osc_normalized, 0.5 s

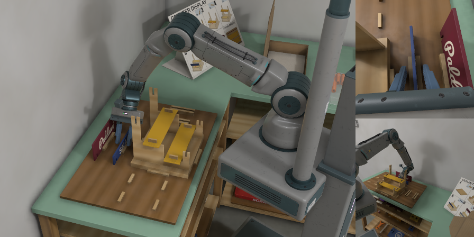R 572 235 43, -21 49 -85, 92 38 0, 34. Base. Camera -426 1151 1170, 50 -62 -61, -77 -63 1

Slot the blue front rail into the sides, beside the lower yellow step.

[-0.001, -0.002, -0.007, 0.000, 0.000, 0.000, 1.00, 0.000, 0.000, 0.000]
